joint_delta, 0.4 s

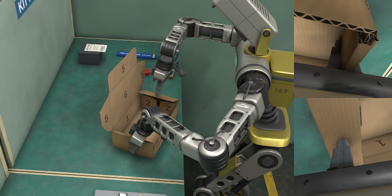R joints 87 13 -83 99 -98 89 -85, 413 41 124, 13 13 -98, 16 97 15, 0. L joints 67 68 -79 111 67 -67 34, 461 300 24, 33 -6 -94, 19 98 1, 9. Torso joints 351. Base. Camera 237 1261 1028, 14 -78 -60, -98 -20 3

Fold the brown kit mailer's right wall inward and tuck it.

R504463460499444499537574 L495497497499497509503499
